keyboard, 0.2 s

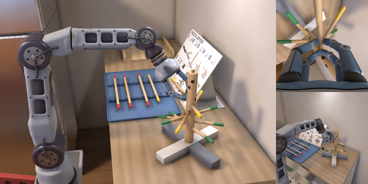R 154 514 905, 56 78 -28, 83 -54 17, 9, tips 18 -15 147, 18 10 146, -18 6 146, -18 -7 147. Camera 722, -2 48 88, 100 4 0

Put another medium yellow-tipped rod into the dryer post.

> w1 thumb 0 -3 1 index -2 3 1 middle 0 3 1 ring 0 -3 1
